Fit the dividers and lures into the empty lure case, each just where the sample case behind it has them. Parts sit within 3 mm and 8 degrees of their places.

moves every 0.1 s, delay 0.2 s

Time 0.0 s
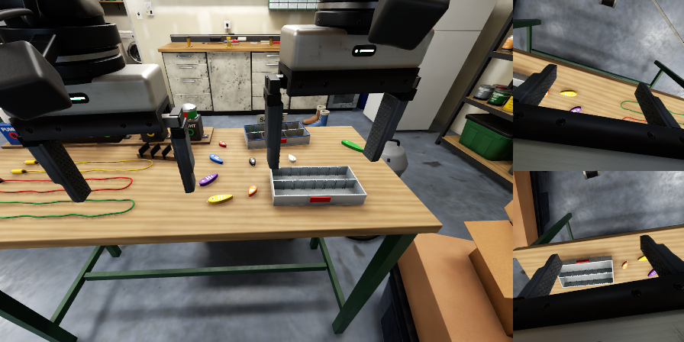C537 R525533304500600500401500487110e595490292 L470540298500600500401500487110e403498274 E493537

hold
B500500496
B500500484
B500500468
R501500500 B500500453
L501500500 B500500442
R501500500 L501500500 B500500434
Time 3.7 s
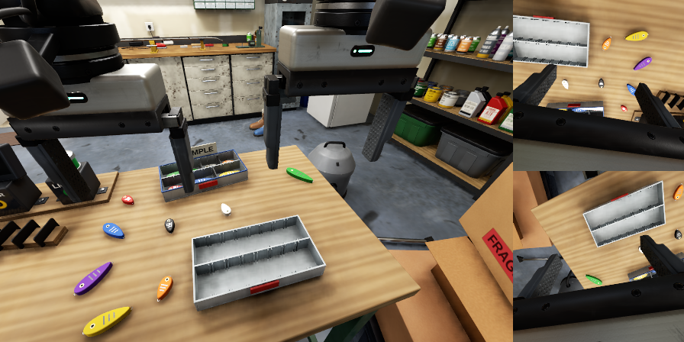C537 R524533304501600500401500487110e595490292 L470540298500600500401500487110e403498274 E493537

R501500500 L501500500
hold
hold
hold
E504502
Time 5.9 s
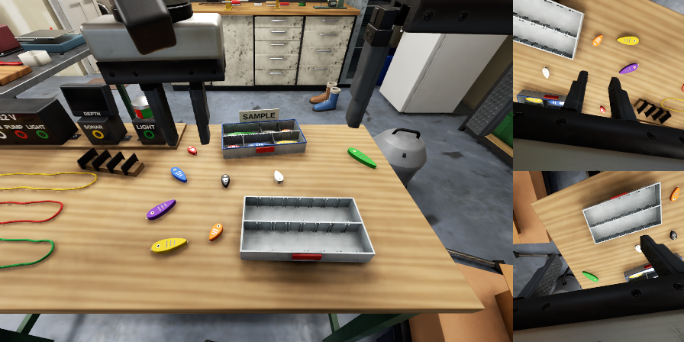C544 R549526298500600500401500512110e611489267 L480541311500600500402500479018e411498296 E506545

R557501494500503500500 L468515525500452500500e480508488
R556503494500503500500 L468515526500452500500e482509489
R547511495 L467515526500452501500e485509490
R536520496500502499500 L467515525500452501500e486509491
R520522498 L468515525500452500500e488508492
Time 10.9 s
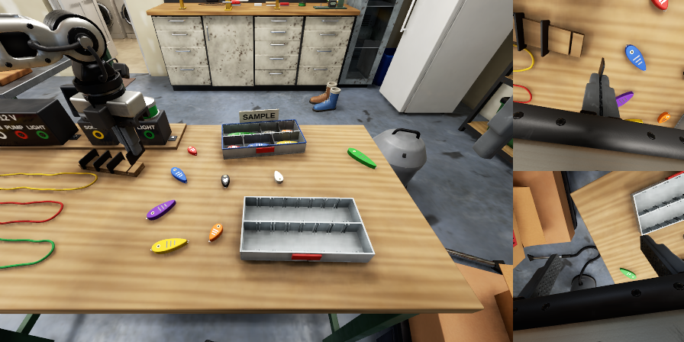C544 R582535295500600500402500518110e629507248 L443572340499600500599501485001e395509288 E506545

L549500472499497500500
L549500472499497500500e525488518
L549500472500497500500e528486518
L549500472500497499500e532486518
L549500472500497499500
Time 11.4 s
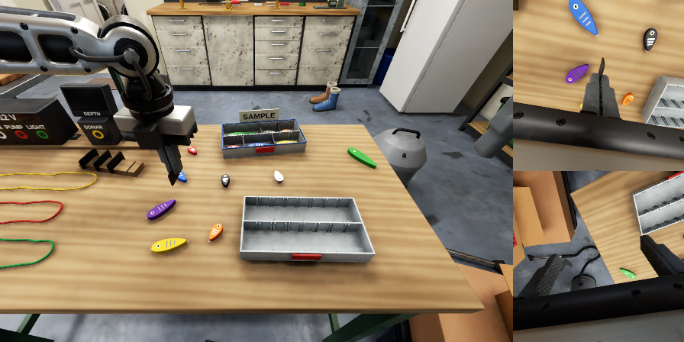C544 R582535295500600500402500518110e629507248 L469572325499600500599501490001e407503297 E506545

L549500473
L549500473500498500500
L548501472499497500500
L547503473499497499500
L540508477500497499500
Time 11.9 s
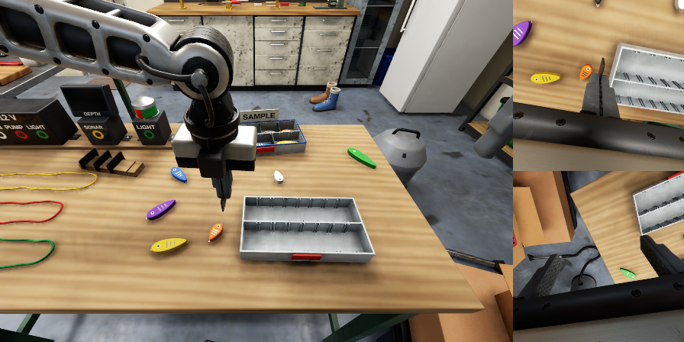C544 R582535295500600500402500518110e629507248 L496572310499600500600501494001e429498306 E506545

L532513482e536499505
L519515490
L508514496
L502508499
R500500500
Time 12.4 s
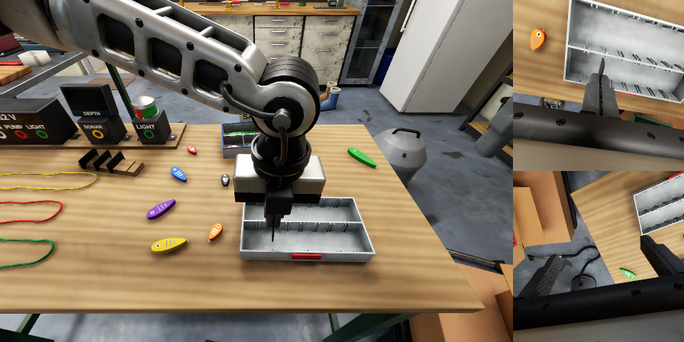C544 R582535295500600500402500518110e629507248 L512577301500600500600500498001e445498309 E506545

hold
L500500500500499500500
hold
L500500500500500500500
hold
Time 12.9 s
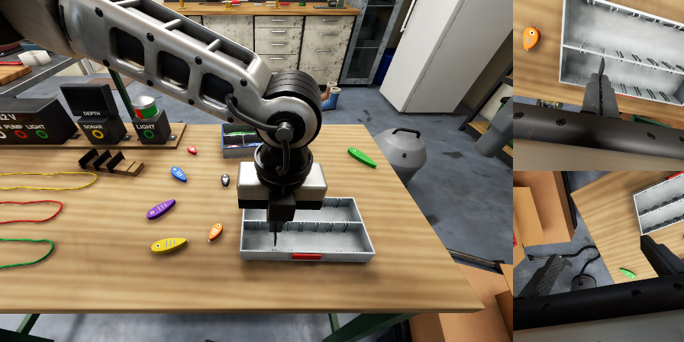C544 R582535295500600500402500518110e629507248 L513579300500600500600500499001e446498309 E506545

L499503499
L499507499
L499511499
L500514500
L500516500
L500516500
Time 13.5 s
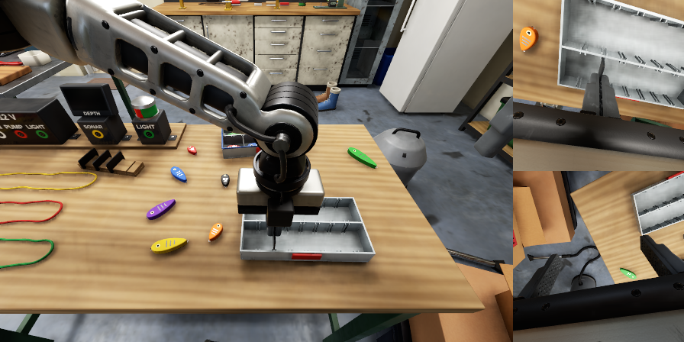C544 R582535295500600500402500518110e629507248 L512583300500600500600500498001e447500310 E506545

L500513500
L500509500
hold
L500501500
L500501500
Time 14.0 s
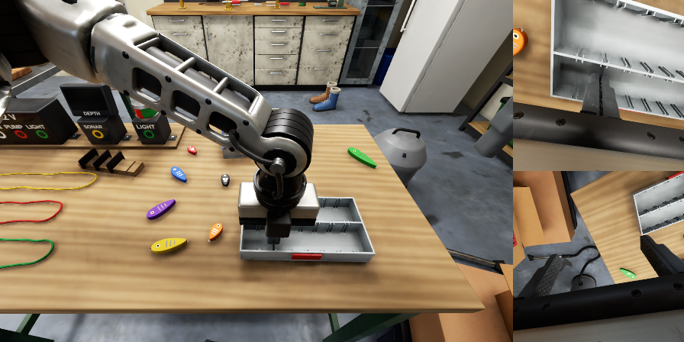C544 R582535295500600500402500518110e629507248 L512589300500600500600500498001e448503311 E506545

hold
L500501500500500500513
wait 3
L500499500
L500495500
L500489500
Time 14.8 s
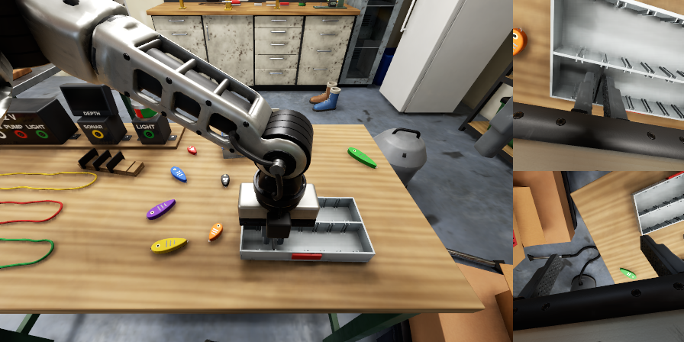C544 R582535295500600500402500518110e629507248 L512589300500600500600500498014e448503311 E506545

L500483500
L500477500
L498467501500499500500
L494460503500496500500
L482464509500487500500
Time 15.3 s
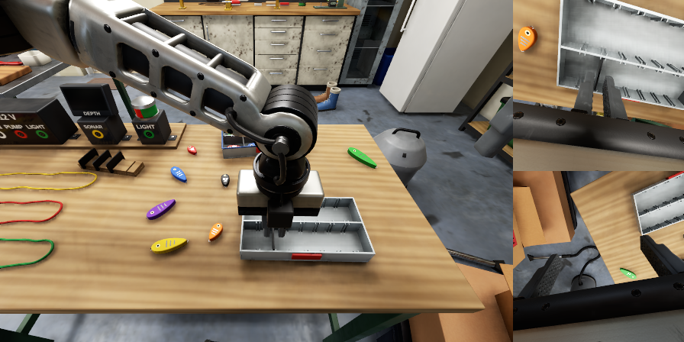C544 R582535295500600500402500518110e629507248 L512578300500600500600500499014e445498309 E506545

L468473516500477500503
L457485521500470500500e457490484
L452495523500466500500
L451500524500464500500
L451501525500464501500
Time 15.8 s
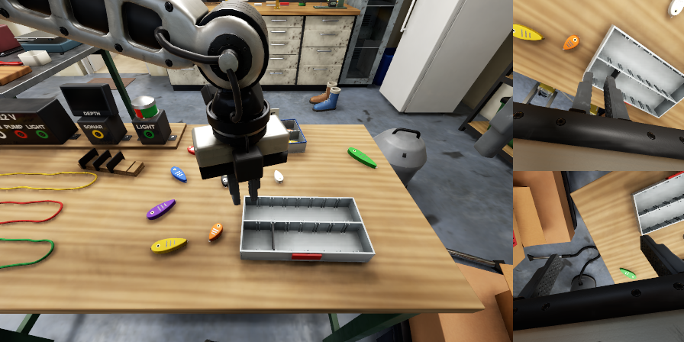C544 R582535295500600500402500518110e629507248 L495566309501600500591499541017e425492301 E506545

L451500525500464501500
L450500524500464500500
L450500524500464500500
L450500525500464501500e473507480
L451500525500464501500e476512483
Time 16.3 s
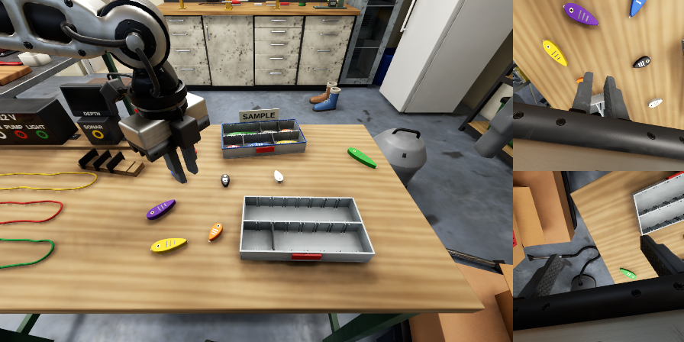C544 R582535295500600500402500518110e629507248 L468566322501600500546500589017e404497291 E506545

L451500524500464501500e476517484
L450500524500464500500
L451500525500464500500
L451500525500465501500e487515491
L451500524500465501500
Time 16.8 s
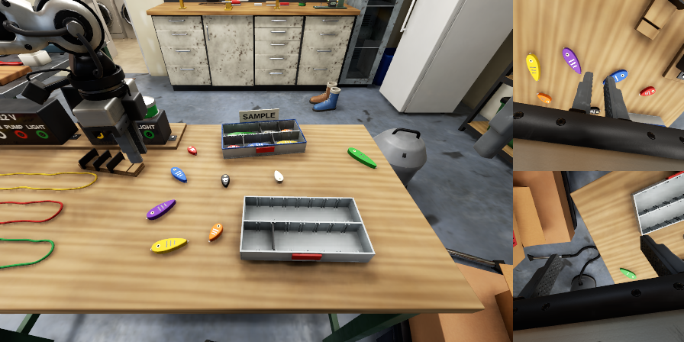C544 R582535295500600500402500518110e629507248 L442566335501600500480500598017e393504282 E506545

L450500524500464501500
L451500524500464500500
L451500525500464500500
L451501525501465501500
L453505524500466501500e507500509
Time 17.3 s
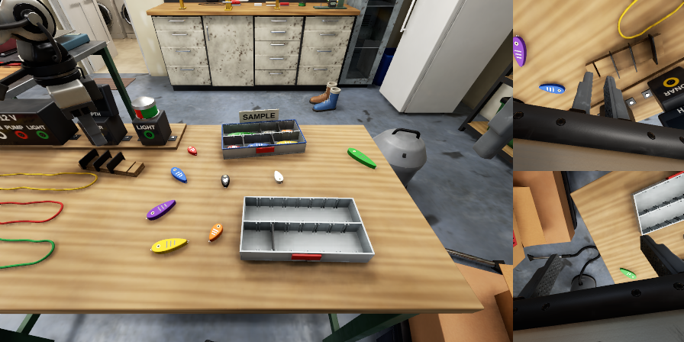C544 R582535295500600500402500518110e629507248 L415566348501600499423501564017e390509280 E506545

L457511522500468500500e511494512
L470521516501478501500e511493512
L484528509501489501500e509496510
L494527503500496501500e505501506
L498519501e502503503
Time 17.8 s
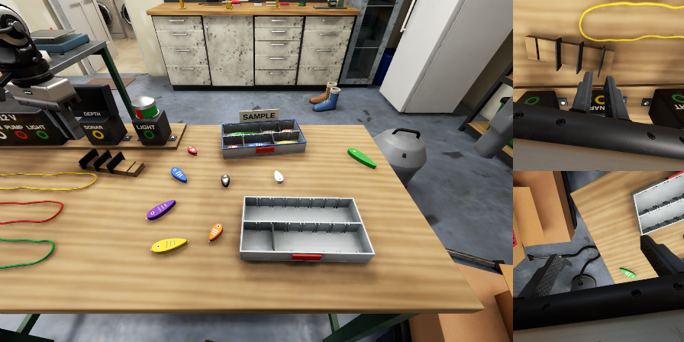C544 R582535295500600500402500518110e629507248 L396575357500600500403500522017e394508286 E506545

L501510500501500500500
hold
L500500500500500500500
hold
hold
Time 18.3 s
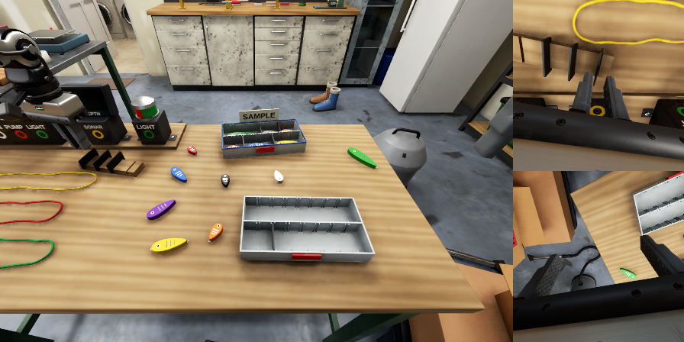C544 R582535295500600500402500518110e629507248 L396580357500600500402500521017e395509287 E506545

L501505500
L502512499
L501516500
L500516500
L500513500
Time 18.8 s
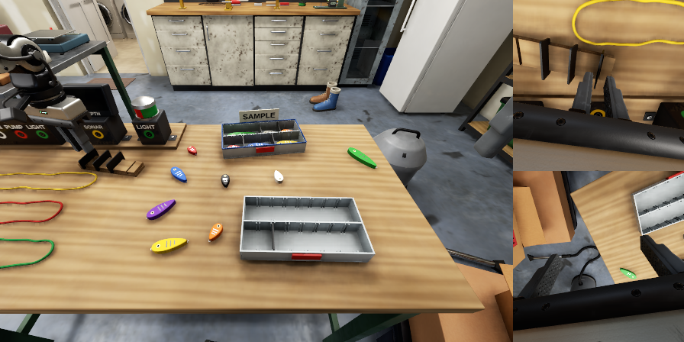C544 R582535295500600500402500518110e629507248 L396584357500600500402500521017e395510288 E506545

L500508500
L500504500
hold
hold
L500500500500500500483
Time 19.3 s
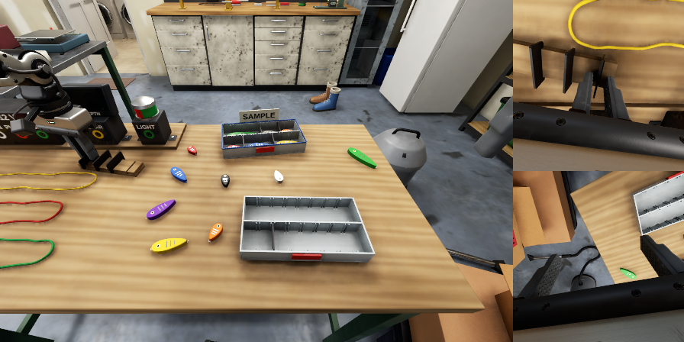C544 R582535295500600500402500518110e629507248 L396588357500600500402500521017e395512288 E506545

hold
hold
L500500500
hold
hold
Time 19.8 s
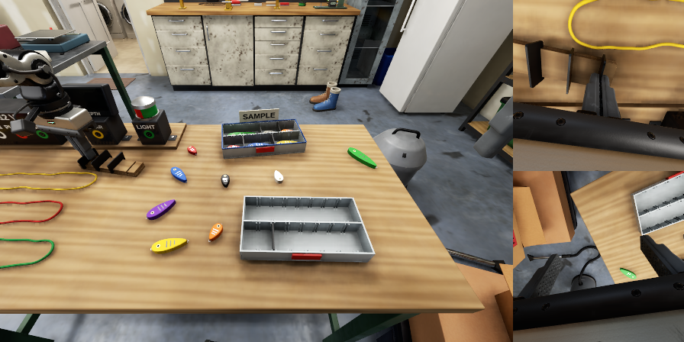C544 R582535295500600500402500518110e629507248 L396588357500600500402500521001e395512288 E506545

hold
hold
hold
L500495500
L500488500
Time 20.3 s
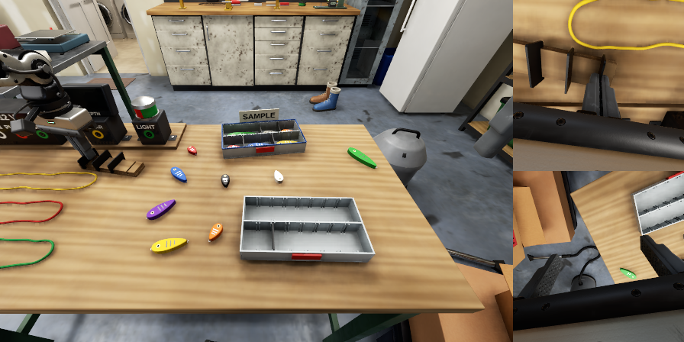C544 R582535295500600500402500518110e629507248 L396588357500600500402500521001e395512288 E506545

L500478500
L501469500
L504459499500502500500
L510455496500506500500e497490492
L526464491500516500500e493499491
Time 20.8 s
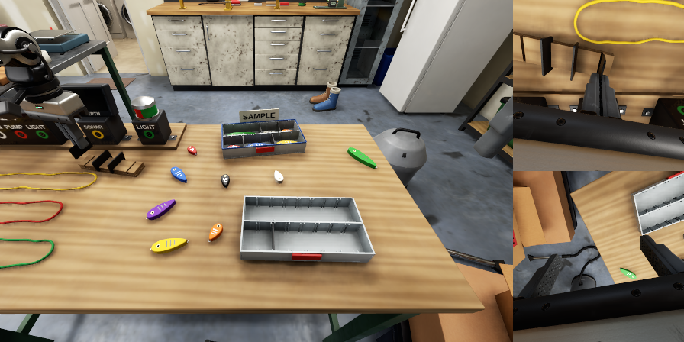C544 R582535295500600500402500518110e629507247 L397575357500600500402500522001e394507286 E506545

L541479487499525500500e493505493
L551491485499530500500
L555498483500532500500
L556500483500532500500
L556500483500532500500
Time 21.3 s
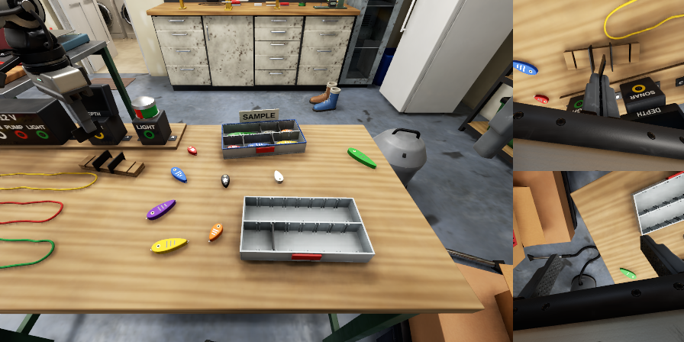C544 R582535295500600500402500518110e629507248 L418564350500600500421500562001e392507283 E506545

L556501483499533499500
L556501483499533499500
L555500483500532499500e518490515
L556500483500532499500e521489516
L555500483500532500500e525490518
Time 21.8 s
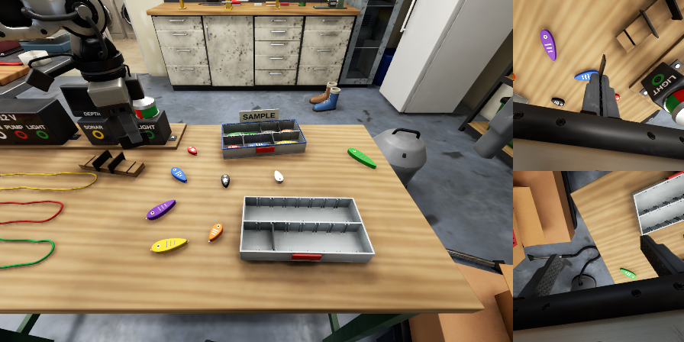C544 R582535295500600500402500518110e629507247 L448564341500600500471500596001e399503289 E506545

L555500483500532500500
L555500483500532500500
L556500484500533499500
L556500484499533499500
L555500483499532500500
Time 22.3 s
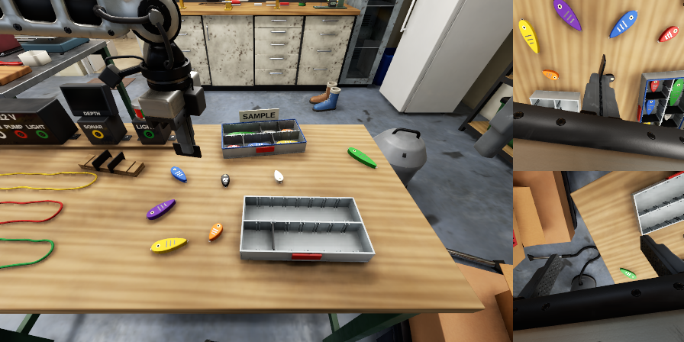C544 R582535295500600500402500518110e629507248 L478564332500600500531500595001e414499300 E506545

L555500483500532500500
L555500483500532499500
L555500483500532499500e547499511
L555500484500532500500
L556500483500532500500
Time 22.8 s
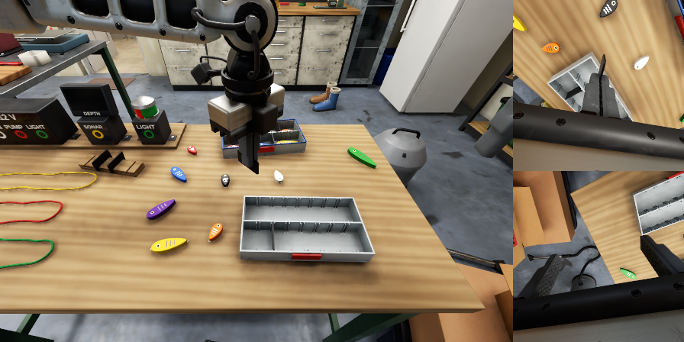C544 R582535295500600500402500518110e629507248 L508564323500600500579500561001e438499308 E506545

L555501483500532499500
L553505484500531499500
L548512486500529499500
L533525490500520499500
L517534495501510499500
